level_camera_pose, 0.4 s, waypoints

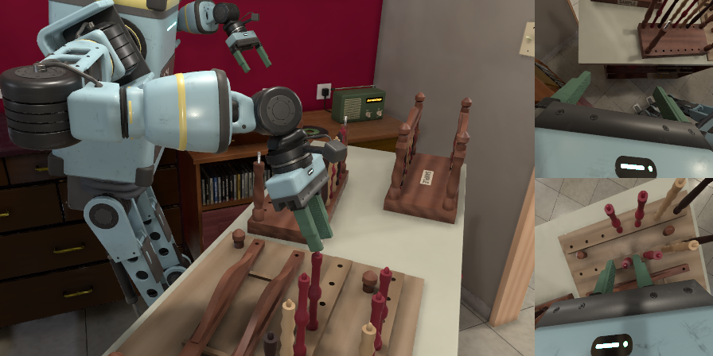R 88 375 592, 37 91 -20, -47 0 -88, 32. L -30 288 1530, 52 76 -38, -59 0 -81, 110. Base. Camera 585, 1 42 91, 100 -2 0
R522594398537591480453500412032 L493572633552576462441500419110 B500500500

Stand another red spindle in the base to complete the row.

R522606398537591480453500412032
